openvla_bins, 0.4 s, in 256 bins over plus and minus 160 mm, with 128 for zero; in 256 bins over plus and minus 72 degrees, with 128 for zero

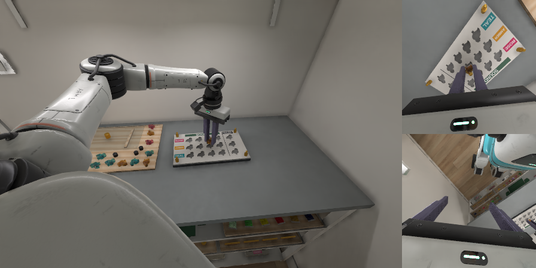R 321 131 2, 0 78 63, -73 -43 53, 128. L 40 25 650, 0 78 63, -82 -36 44, 23. Base. Head 43 39. Camera 486, 0 -78 -63

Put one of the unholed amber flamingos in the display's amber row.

128 128 128 128 128 128 255 129 131 131 128 128 128 0 128 128 128 128 128
